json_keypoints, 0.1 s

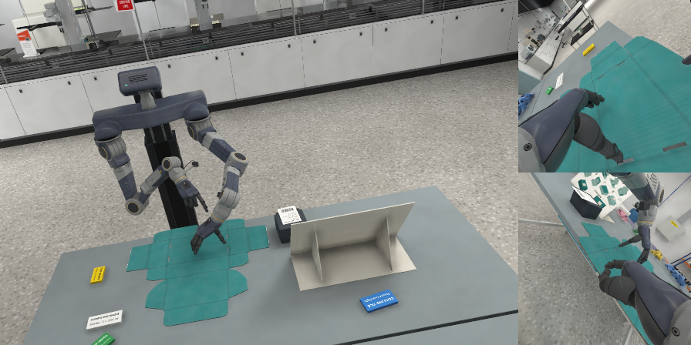R 336 111 846, 14 6 -99, 91 38 15, 0, tips 35 81 95, 29 115 119, 5 40 67, -10 37 66, -23 36 64. L 615 130 839, 0 -1 -100, 3 100 -1, 96, tips 15 12 123, 21 -106 124, 4 -106 125, -13 -107 122, -28 -104 102. Base. Camera 2021 159 1932, -86 13 -50, 23 96 -14
{"right": {"points": [318.5, 104.1, 964.6, 326.5, 107.1, 844.5, 344.7, 114.7, 847.6], "thumb": [34.5, 80.6, 94.7], "index": [29.1, 115.3, 119.2], "middle": [5.4, 40.3, 67.0], "ring": [-10.0, 37.2, 66.2], "little": [-23.4, 35.9, 64.2]}, "left": {"points": [614.7, 131.0, 959.4, 616.2, 188.1, 839.0, 613.1, 72.1, 839.8], "thumb": [15.1, 12.0, 123.1], "index": [21.1, -105.7, 124.2], "middle": [4.0, -106.2, 125.3], "ring": [-12.5, -106.9, 121.5], "little": [-28.1, -104.4, 102.2]}, "base": [0.0, 0.0, 0.000]}

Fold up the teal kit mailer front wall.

{"right": {"points": [318.6, 104.2, 964.6, 326.6, 107.2, 844.5, 344.9, 114.8, 847.6], "thumb": [33.6, 79.2, 95.4], "index": [28.8, 109.9, 121.5], "middle": [5.4, 40.2, 64.7], "ring": [-10.0, 36.5, 60.7], "little": [-21.3, 37.0, 56.3]}, "left": {"points": [614.8, 130.9, 959.4, 616.2, 188.2, 839.0, 613.1, 72.2, 839.8]}, "base": [-0.2, 0.2, 0.000]}
